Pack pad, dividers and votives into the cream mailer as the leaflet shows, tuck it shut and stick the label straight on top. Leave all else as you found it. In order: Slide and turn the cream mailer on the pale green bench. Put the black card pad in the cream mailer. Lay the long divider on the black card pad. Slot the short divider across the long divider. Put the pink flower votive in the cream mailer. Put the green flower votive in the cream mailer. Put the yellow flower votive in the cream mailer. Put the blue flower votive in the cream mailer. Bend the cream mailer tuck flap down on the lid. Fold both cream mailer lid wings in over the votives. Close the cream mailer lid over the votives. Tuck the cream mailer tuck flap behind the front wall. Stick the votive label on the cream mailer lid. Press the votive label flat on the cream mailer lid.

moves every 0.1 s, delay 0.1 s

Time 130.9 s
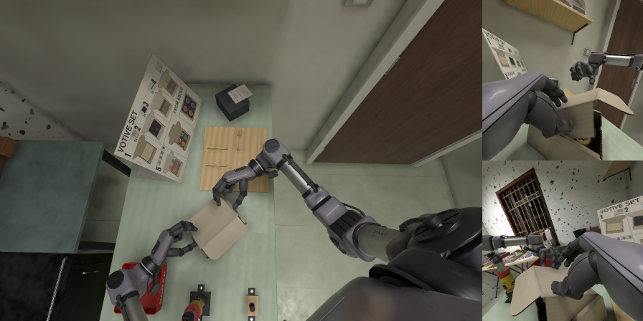C568 R488688286471547417405473517040t515520624i523574625m505574625r489540566l473538559e569652260 L459706262582550527504541409037t515479624i523428626m505427625r489460564l473462558e464652175

R484501452497505496500
R491507461499503498500
R496510473499502499500 Ll500500501
R500513487
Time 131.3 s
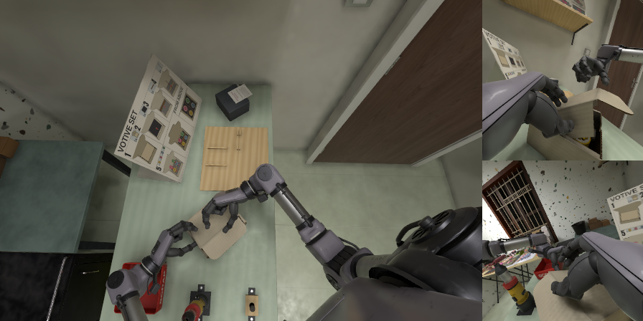C568 R481687267469546416405482525040t515519624i523575625m505574625r489540566l473538559e564652239 L459706262582550527504541409037t515479624i523428626m505426625r489460565l473462558e464652175

R502515494500500500500 Lt500502500i500498500m500499500r500500501l500500501
R503515497 Ll500500501
R504513497
R503509498
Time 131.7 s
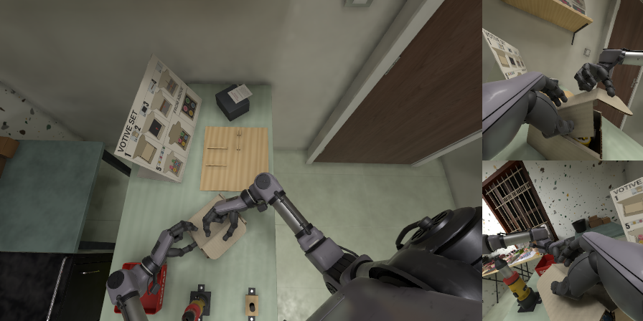C568 R481693263469545416405482526040t516520624i523575625m505574625r489540566l473538559e564652236 L459706262582550527504541409039t515480624i523426626m505426625r489460566l473462559e464652175

Rt499500501
hold
hold
hold
R500500500501500501500 L493495497498498500500
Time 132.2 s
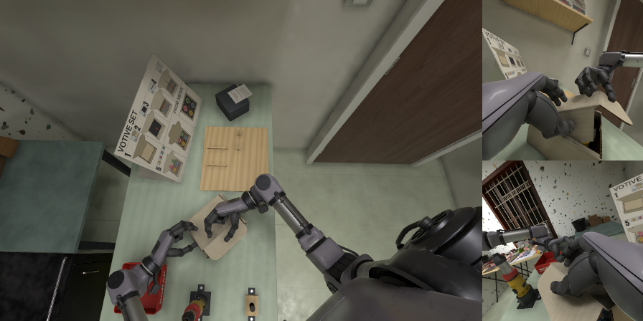C568 R482695263469546417405482525040t515520625i523575625m505574625r489540566l473538559e564652236 L460706262582550527504541409040t515481624i523426626m505425625r489460566l473462560e464652175

L485493498495496501500
R500501499502500502500 L478501513496497508500
R500501499502500502500t499499499 L476510533500500517500
R500500501502500502500 L478507540507507522500
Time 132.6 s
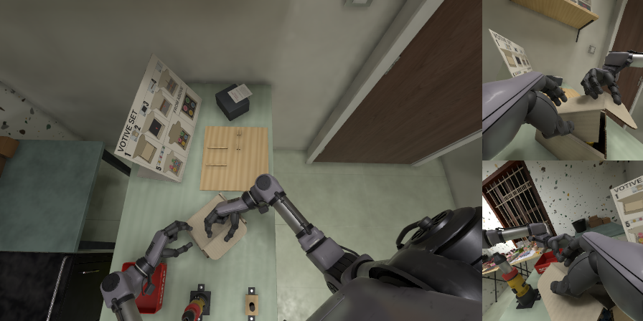C568 R482695262468546417405480525040t515520625i523575625m505574625r489540566l473538559e564652236 L454705263579555527506537407040t515481624i523426626m505425625r489460566l473462560e462652175

R500500500502500502500 L481502535513514523500
R500501500502500502500 L489502528515518523500
R500501499502500502500t498500500 L499504526516520523500
R501501500502500502500 L516511526515521522500
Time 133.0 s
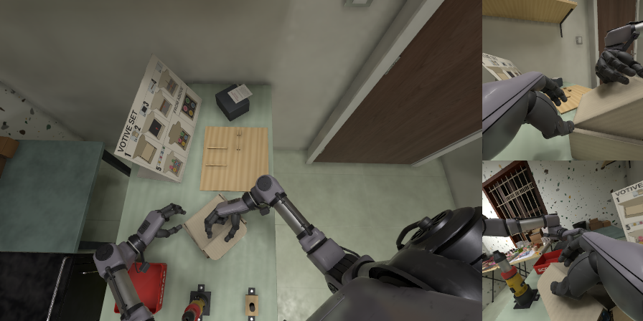C568 R482695262467548419406477524041t516518624i523575625m505574625r489540566l473538559e565652236 L446708278562574526477549416040t515481624i523426626m505425625r489460566l473462560e456650192

R501501499503500502500t498501500 L526517525513521521500
R501502500504500503500 L524521518510515517500
R501502499504500503500 L513522507506508510500
R500502499503500503500 L506521498503503505500
